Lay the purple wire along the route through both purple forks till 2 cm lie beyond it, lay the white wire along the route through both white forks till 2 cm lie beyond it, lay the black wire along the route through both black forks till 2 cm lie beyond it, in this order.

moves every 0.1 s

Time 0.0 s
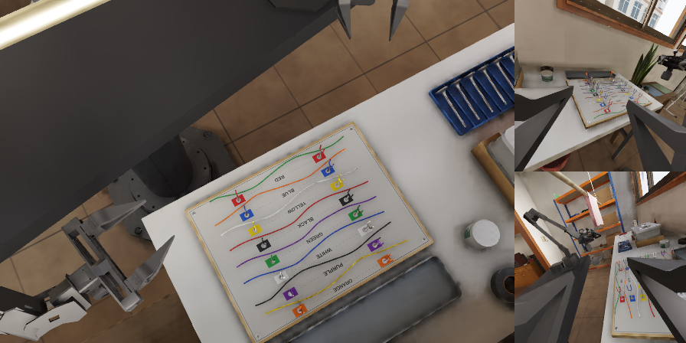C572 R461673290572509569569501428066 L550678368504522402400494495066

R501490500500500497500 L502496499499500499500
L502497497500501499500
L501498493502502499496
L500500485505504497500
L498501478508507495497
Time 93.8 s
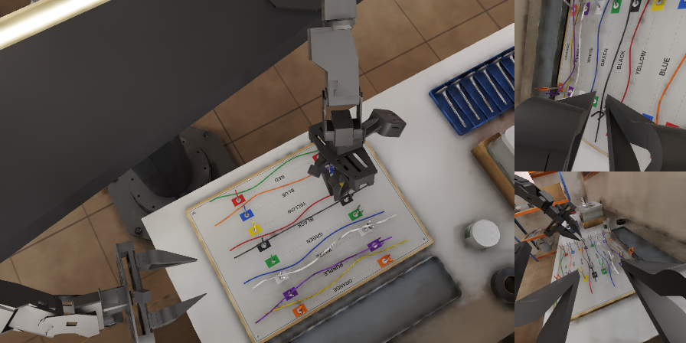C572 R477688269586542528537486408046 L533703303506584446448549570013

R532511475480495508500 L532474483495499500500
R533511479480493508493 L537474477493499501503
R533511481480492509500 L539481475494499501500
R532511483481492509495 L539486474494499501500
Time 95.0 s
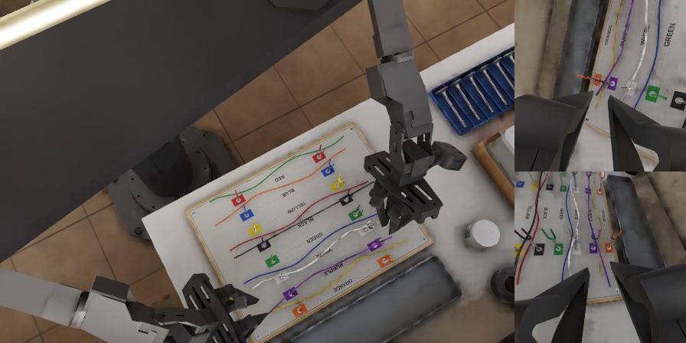C572 R500708257564576512560461430027 L557703288503580440448553567019

hold
R510489499497499498500
hold
hold
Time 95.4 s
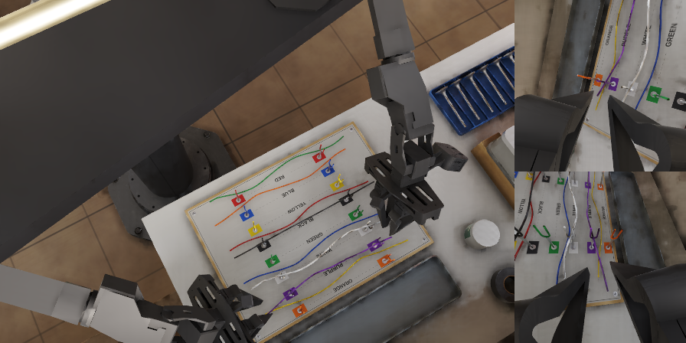C572 R501710256562577510561460432027 L557703288503580440448553567019

R508488502499500497497 L503488492496499499500
R510491502 L502489489
R513494502 L502492486
R515496502499500497497 L501495484496499499497
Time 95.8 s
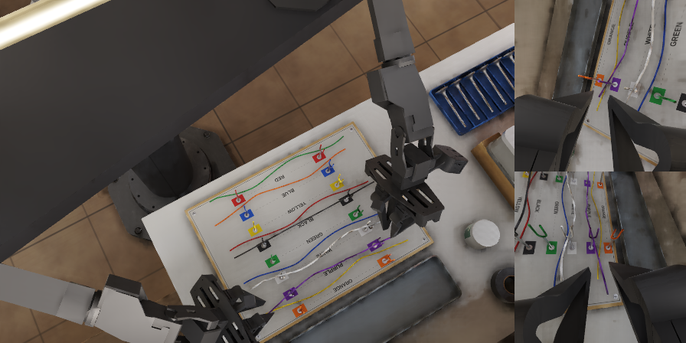C572 R502711256562578510561460432021 L557704286504579439447553566019

R515497501 L500498484
R514498501498499497497 L499499484
R513496501 L499497485
R512493501498499497497 L500494486496500499497
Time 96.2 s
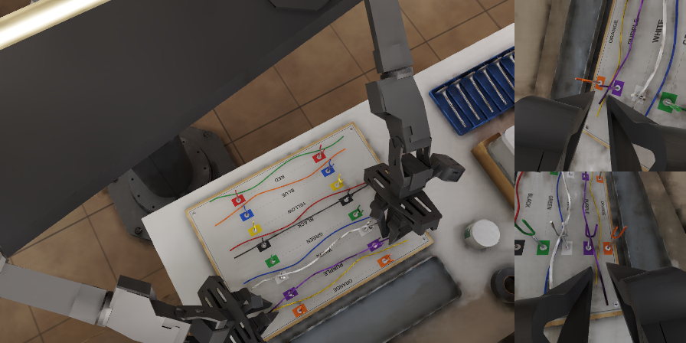C572 R504715256562578510562459432015 L558708284504579439447553566013

R510490501
R509487501499500497497 L500488490497500500497
hold
R507486502500500497497 L499487492497500500497
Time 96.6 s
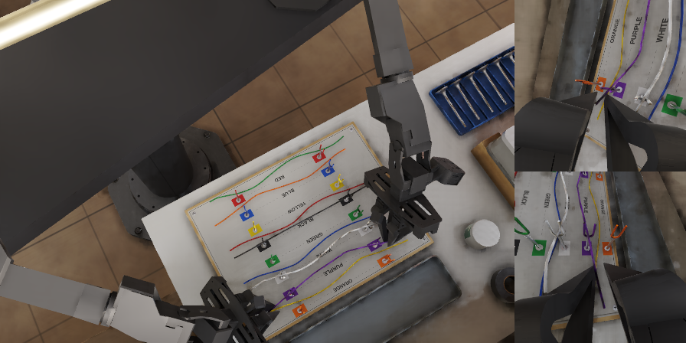C572 R505716256562578509562459433008 L558708283504580440447553566005

hold
R507485502500500497497 L500485492496500499497
hold
hold
hold
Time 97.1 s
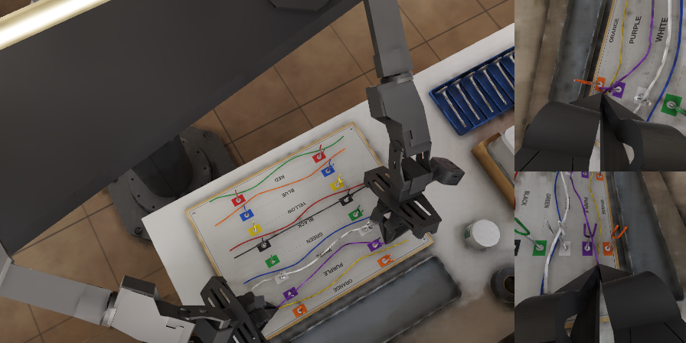C572 R505716256562578510562460433002 L558709283504580440447553566000

R507480502499501495497 L503487497496500500500
R507475503499502494500 L507488501496501501500
R508473505499504494500 L509490504496502502500
R508472506499505494500 L511492506496503504500
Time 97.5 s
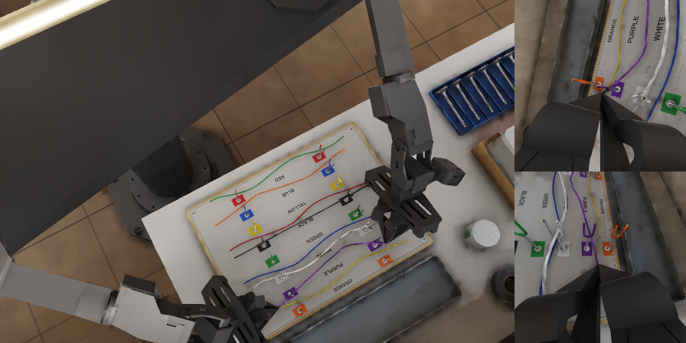C572 R505717256562578508560459431000 L558709284501579439448553567000

R509468507499506494500 L512493506496503505500
R509468507499505494500 L512494505496502506500
R509468507499505494500 L513495505496502506500
R508468507499505494500 L512495505495502506500
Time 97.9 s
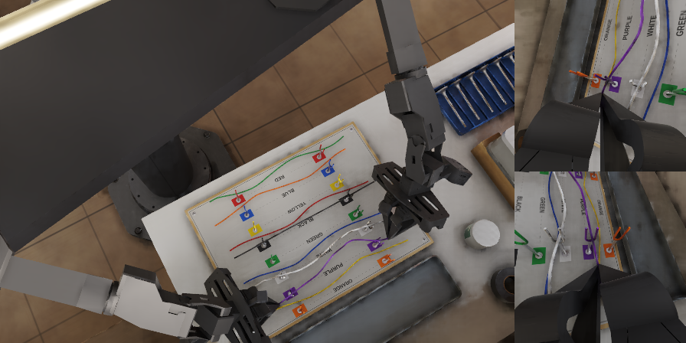C572 R506716258563577504555459427000 L560710286494577437448552568000

R508468506499505494500 L511497506495502506500
R508468506 L512496506495502506500
R508469504498502494500 L512496505496502506500
L511496504496502505500
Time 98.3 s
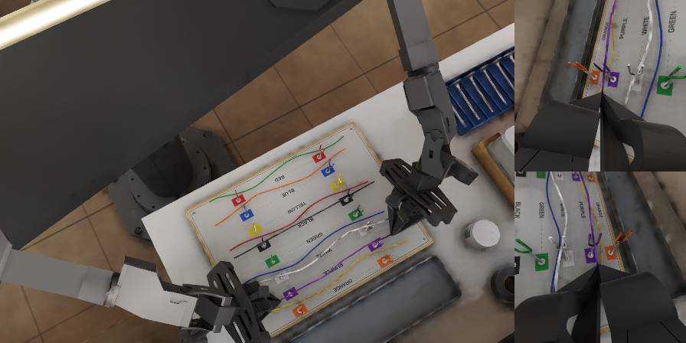C572 R507715260564577502552459425000 L563711288487574435447551568000

L510495504496501505500
L509494502496501503500
L508494502497500502500
hold
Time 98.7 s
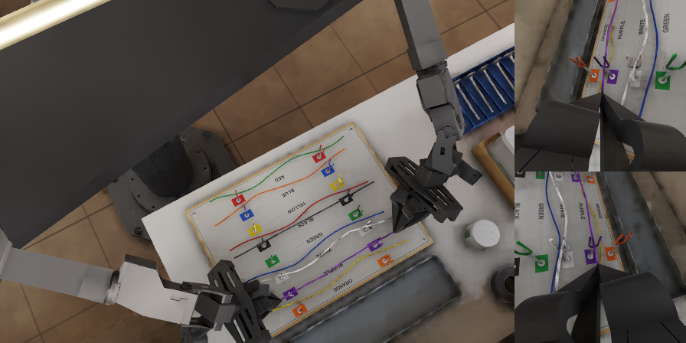C572 R507715260564577501551458425000 L564711289482572433447550568000

hold
hold
R505471500500500495515 L506494500498499500515
hold
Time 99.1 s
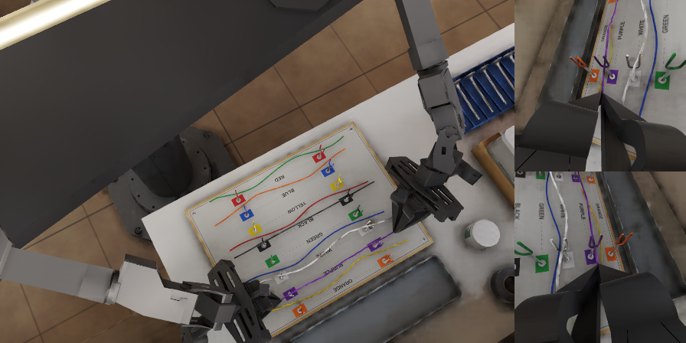C572 R507715260564577501551458425009 L564711289482572433447550568014

hold
hold
hold
hold
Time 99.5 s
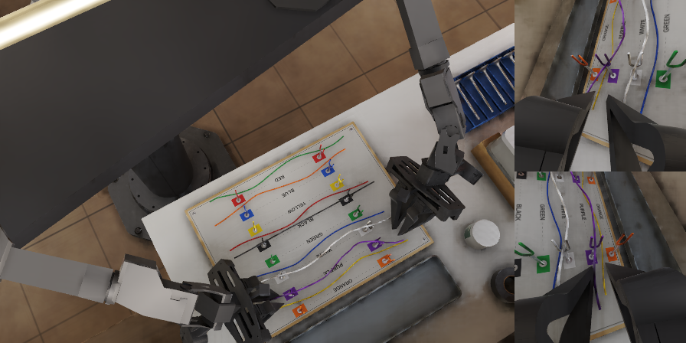C572 R507715260564577501551459425015 L565711289482571432446550568015

hold
hold
hold
hold
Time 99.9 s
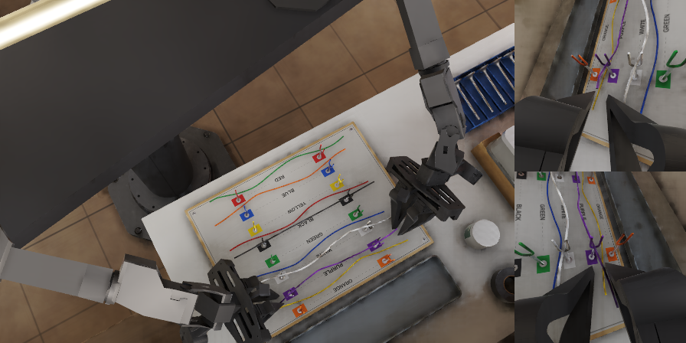C572 R507715260564577501551459425015 L565711289482571432446550568015

hold
hold
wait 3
R503471498499500496500 L504483500498499499500
R501470497499501496504 L505473501496499499500
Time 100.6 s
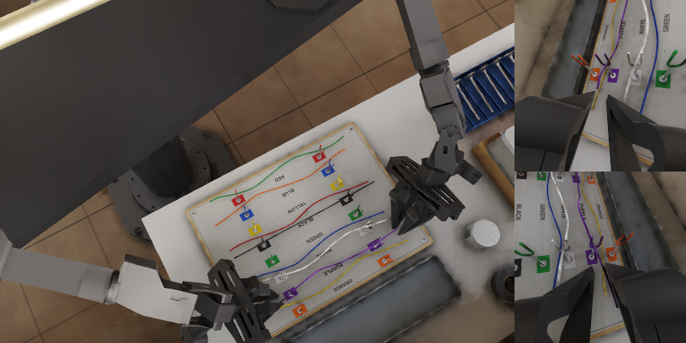C572 R507715260564577501551459425015 L565711289482571432446550568015

R499464496 L507464504
R497456494499501495507 L509453507495499499506
R495448493500500494500 L512445508495499501500
R492444492501500493509 L511442508496499503511
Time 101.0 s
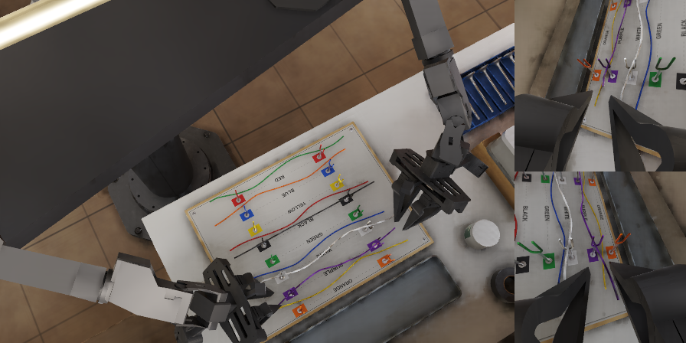C572 R505712260564577501551459425025 L566705291481571432446550567021

R487440492504501491500 L508440509497499508500
R481438494507503489512 L504437508497498512513
R475437496512505488500 L502434508497498515500
R470437497515506487511 L500435508497498518511
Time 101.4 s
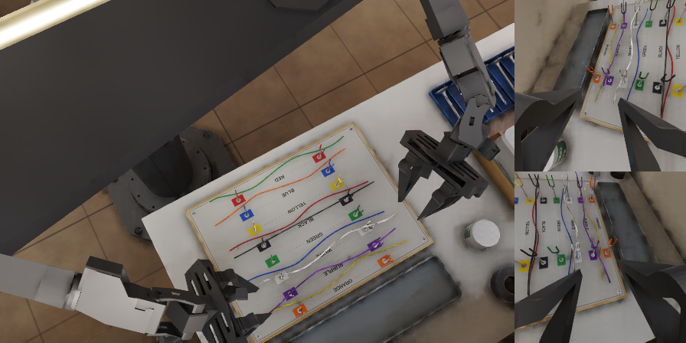C572 R499701259568573506548462421046 L566694296472569434438540568045

R467440499517506487500 L499437509497498518500
R468444499517505488503 L499441508498498517504
R474452500514505490500 L500448506497498513500
R481460500511503492500 L500455503496498509500
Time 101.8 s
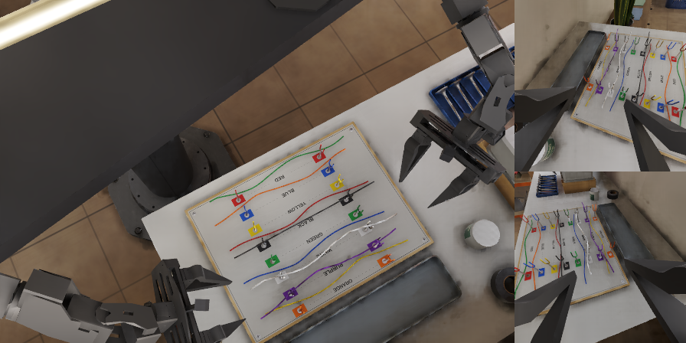C572 R489690259574565515542473413060 L565684299459564435430524567060

R489468501 L501463501496499505500
hold
hold
L504475498495499498500
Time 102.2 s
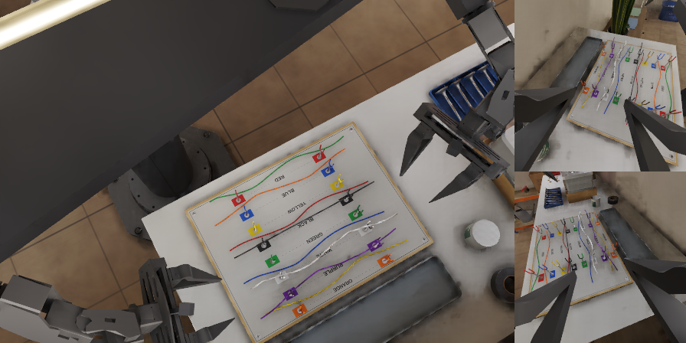C572 R486687260575563518540478411060 L564681300456562435428519567060

hold
hold
hold
hold
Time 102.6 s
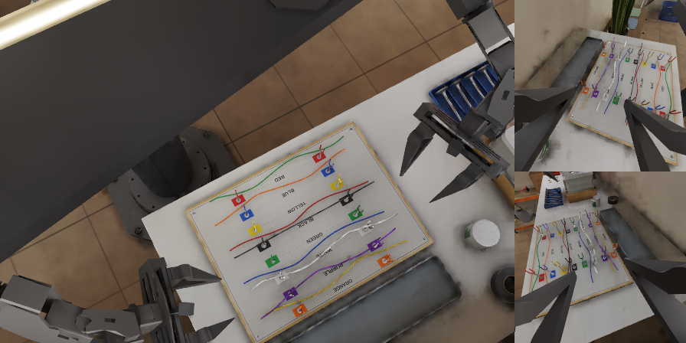C572 R486687260575563518540478411060 L564680300456562435428519567060

hold
hold
hold
hold
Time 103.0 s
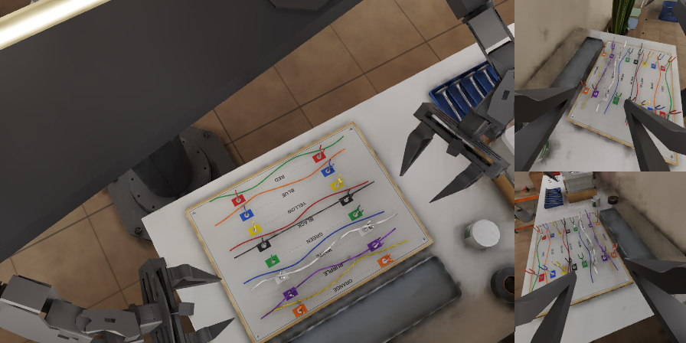C572 R486687260575563518540478411060 L564680300456562435428519567060

done
